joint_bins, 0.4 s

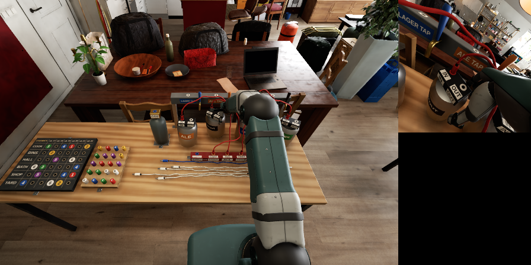R joints -1 60 74 6 13, 783 32 204, 7 14 -99, 98 -17 5, 52, tips 16 3 124, 14 94 127, 7 44 74. Torso joints 801. Base. Camera 18 171 950, 65 -1 -76, -1 -100 0

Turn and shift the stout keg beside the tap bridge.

128 135 126 104 128 123 127 128 128 129 126 127 128 128 128 128 128 128 128
